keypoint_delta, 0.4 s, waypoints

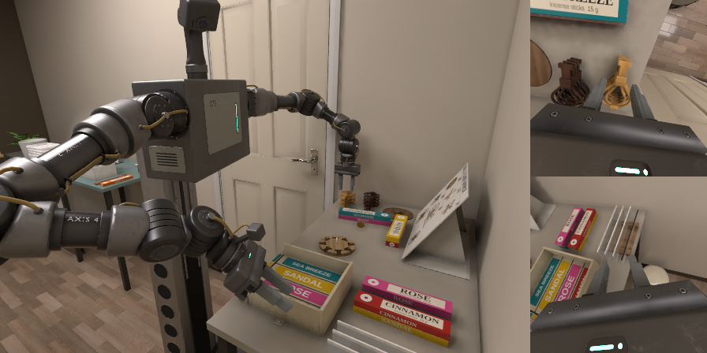R 26 388 464, 76 65 -9, -12 0 -99, 36. L 373 483 1314, -1 100 0, -83 -1 55, 42. Base. Camera 1423, -1 30 95, 100 4 0

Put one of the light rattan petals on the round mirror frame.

R474487448503497485495497487 L499501501501500499501500499 B500500500
